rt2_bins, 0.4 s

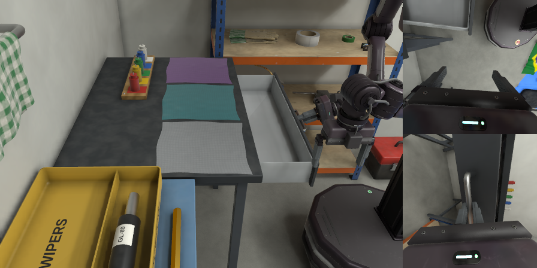R 362 -139 714, 91 -2 -42, 42 -1 91, 12. L 401 259 846, 0 0 -100, -100 0 0, 110. Base. Camera 804 921 1422, -5 -81 -58, -100 5 1

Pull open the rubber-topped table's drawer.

0 122 128 128 128 128 128 255 128 128 128 128 128 128 0 128 128 128
